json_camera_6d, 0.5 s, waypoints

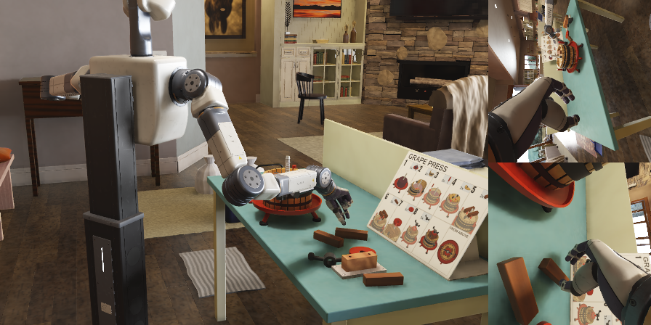R 351 198 1812, 47 88 8, 29 -24 93, 41, tips 15 19 124, 23 75 125, 6 75 125, -10 40 66, -21 39 59. L -317 -131 2226, 47 65 60, -68 -17 71, 32, tips 15 -23 125, 23 -70 125, 7 -71 126, -10 -40 66, -22 -39 60. Base. Camera 714, 0 -97 -25
{"right": {"position": [0.351, 0.198, 1.812], "rotation": [-0.830, 0.416, 0.370, 0.292, -0.240, 0.926], "gripper": 0.041, "thumb": [0.015, 0.019, 0.124], "index": [0.023, 0.075, 0.125], "middle": [0.006, 0.075, 0.125], "ring": [-0.010, 0.040, 0.066], "little": [-0.021, 0.039, 0.059]}, "left": {"position": [-0.317, -0.131, 2.226], "rotation": [-0.563, 0.744, -0.361, -0.681, -0.168, 0.713], "gripper": 0.032, "thumb": [0.015, -0.023, 0.125], "index": [0.023, -0.070, 0.125], "middle": [0.007, -0.071, 0.126], "ring": [-0.010, -0.040, 0.066], "little": [-0.022, -0.039, 0.060]}, "base": [0.000, 0.000, 0.000]}

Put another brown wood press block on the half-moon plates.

{"right": {"position": [0.359, 0.241, 1.820], "rotation": [-0.828, 0.415, 0.377, 0.301, -0.239, 0.923], "gripper": 0.041, "thumb": [0.015, 0.018, 0.124], "index": [0.023, 0.075, 0.125], "middle": [0.006, 0.075, 0.125], "ring": [-0.010, 0.040, 0.067], "little": [-0.021, 0.039, 0.059]}, "left": {"position": [-0.317, -0.131, 2.226], "rotation": [-0.562, 0.744, -0.361, -0.681, -0.168, 0.713], "gripper": 0.032, "thumb": [0.014, -0.023, 0.125], "index": [0.024, -0.070, 0.125], "middle": [0.007, -0.070, 0.126], "ring": [-0.010, -0.040, 0.066], "little": [-0.021, -0.039, 0.060]}, "base": [0.000, 0.000, 0.000]}
